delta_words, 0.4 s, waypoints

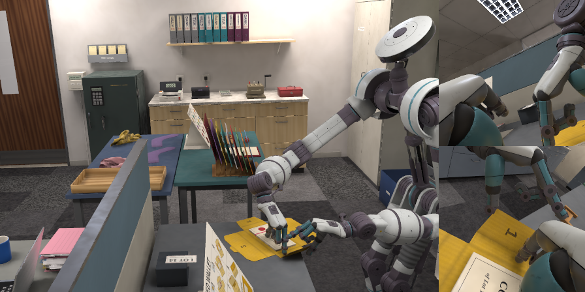R 206 892 1600, -3 100 5, 38 5 -92, 82, tips 22 -14 152, 22 123 155, 8 54 93. L 285 847 1507, -75 66 -3, 62 72 32, 85, tips 21 16 151, 22 -124 154, 9 -54 93. Base. Camera 1714, -1 28 96, 100 3 0

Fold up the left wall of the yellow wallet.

R left 1 down 9 away 3 tipaway 2 close 15t500502501i501491502m500500500 L left 11 up 25 away 7 tipaway 0 close 3t500497501i500495498m500500499 B500500500
